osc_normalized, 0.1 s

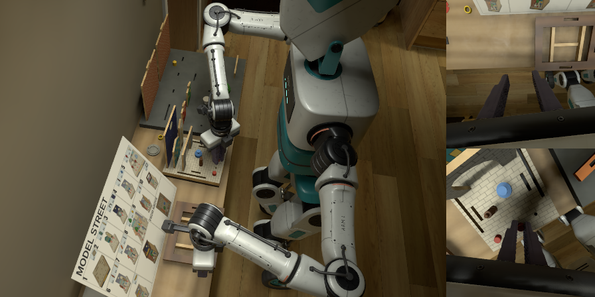R 327 21 27, 0 1 -100, -77 -64 -1, 12. L 360 440 158, 0 0 -100, 0 -100 0, 45. Base. Camera 360 806 1207, -3 -57 -82, -100 -3 6

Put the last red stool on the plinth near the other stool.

[0.000, 0.000, -0.014, 0.000, 0.000, 0.000, 0.90, 0.000, 0.000, 0.000, 0.000, 0.000, 0.000, 0.30, 0.000, 0.000, 0.000]
